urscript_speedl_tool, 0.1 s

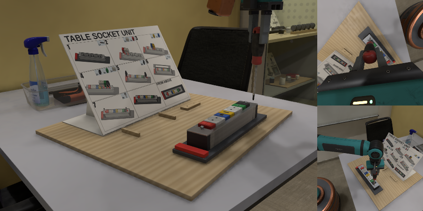R 265 84 831, -1 100 0, 39 0 -92, 31. Camera 335, -1 30 95, 100 3 0

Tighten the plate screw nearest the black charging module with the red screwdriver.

speedl(in_tool([0.000, 0.000, 0.000, 0.00, 0.00, 0.00]), a=5)
rq_move(254)
